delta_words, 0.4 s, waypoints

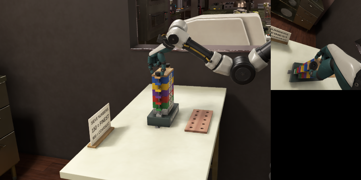R 83 352 1357, -1 100 0, -75 0 66, 26, tips 15 18 125, 15 75 125, 7 43 74, -10 40 66, -21 39 59. Base. Camera 1375, -1 31 95, 100 5 0

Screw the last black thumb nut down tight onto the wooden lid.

R right 5 down 1 near 5 close 9t500506500i500495500m500500500r500500500l500501499 B500500500
